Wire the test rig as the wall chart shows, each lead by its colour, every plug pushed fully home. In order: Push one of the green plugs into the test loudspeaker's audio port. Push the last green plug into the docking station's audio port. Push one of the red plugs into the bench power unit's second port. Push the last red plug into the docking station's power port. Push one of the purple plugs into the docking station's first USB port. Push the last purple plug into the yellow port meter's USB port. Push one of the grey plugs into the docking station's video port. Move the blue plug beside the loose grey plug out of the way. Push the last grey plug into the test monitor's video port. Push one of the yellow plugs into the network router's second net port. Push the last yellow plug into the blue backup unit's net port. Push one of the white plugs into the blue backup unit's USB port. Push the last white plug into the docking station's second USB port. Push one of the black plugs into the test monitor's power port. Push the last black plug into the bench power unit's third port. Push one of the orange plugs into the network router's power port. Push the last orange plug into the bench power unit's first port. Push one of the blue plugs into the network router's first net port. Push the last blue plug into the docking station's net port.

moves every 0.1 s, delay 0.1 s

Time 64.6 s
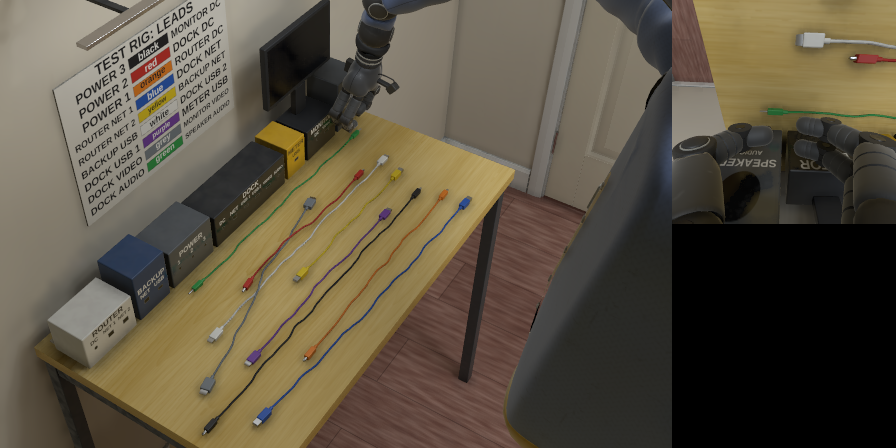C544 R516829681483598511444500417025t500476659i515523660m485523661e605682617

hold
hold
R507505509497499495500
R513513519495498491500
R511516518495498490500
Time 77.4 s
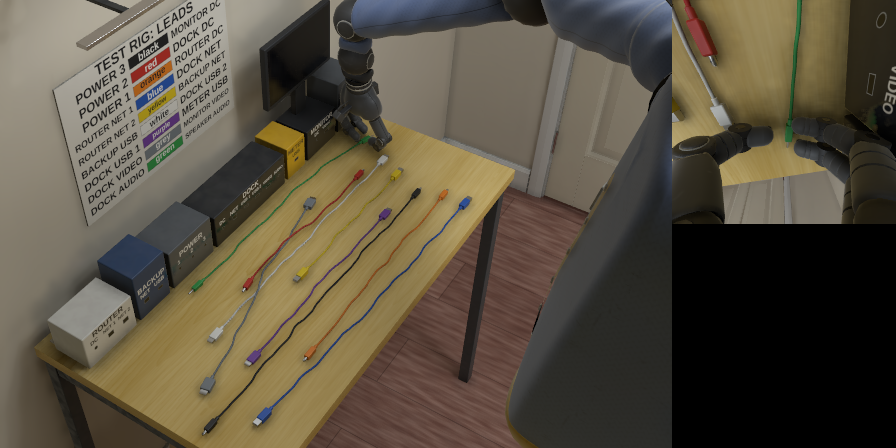C544 R524842676512598515434497575022t500476658i515518659m485523660e593705609

R493496499498500495500i500513502
R492495500i500513502
R491496502t500502500i500506501m500497500
R490496503i500501500m500499500
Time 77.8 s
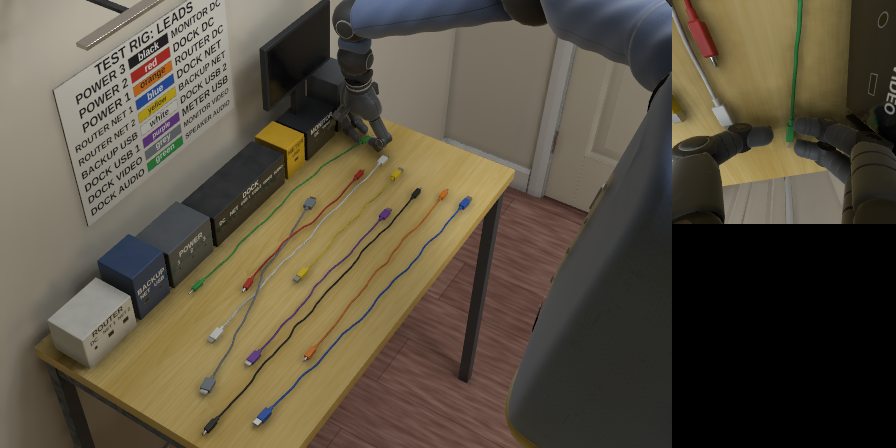C544 R524842676513598515434497575023t500476658i515520660m485523660e592705609

R490496503t500505499i500498499m500497499
Rt500507497i500499499m500495498
Rt500507497i500501500m500494498
Rt500506498i500503501m500495499
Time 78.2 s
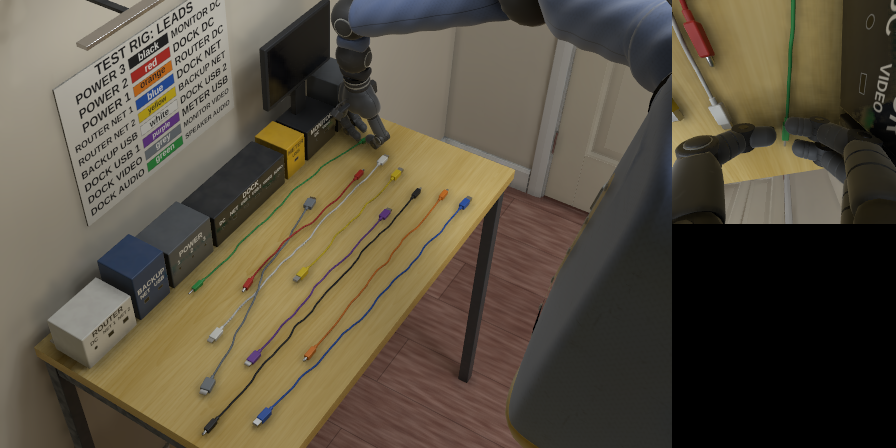C544 R523841677513598515434497575011t500481657i515509657m485520659e591705609

Rt500504499i500503501m500496499
Rt500504500i500503502m500496500
Rt500503500i500503502m500496500
Rt500504500i500502502m500496500
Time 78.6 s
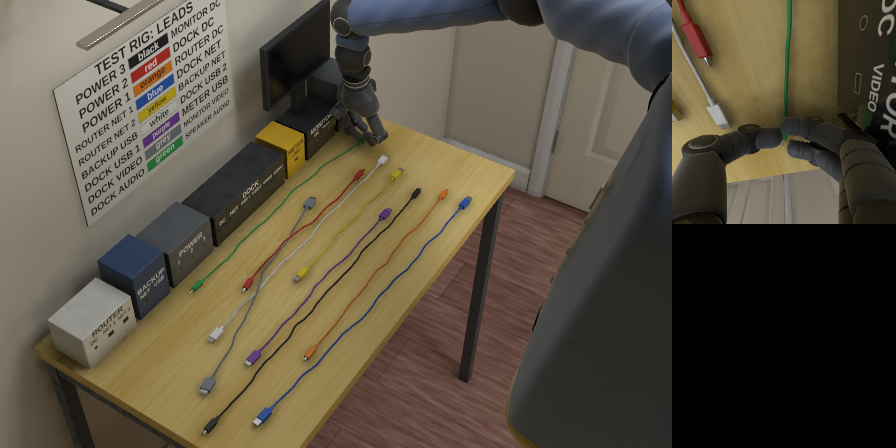C544 R523841677512598515434497575000t500487655i515505656m485514658e591705608

Rt500504500i500502502m500496500
Ri500501501m500496500
Rt500504500i500501501
R496497497t500501501i500502502m500499501
